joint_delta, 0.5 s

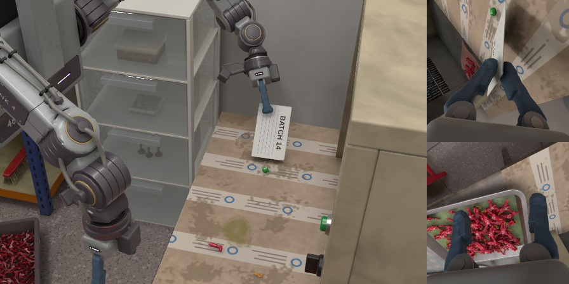R joints 151 6 -5 101 4 -49 -11, 414 -278 191, 0 0 -100, 0 100 0, 72. L joints 135 50 -14 96 -31 -26 -12, 435 344 91, 49 -57 -66, -16 69 -71, 2. Torso joints 403. Base. Camera 806 -781 936, -32 71 -63, 91 42 1

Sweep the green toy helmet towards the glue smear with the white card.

L461489533506503533498498 B500500500
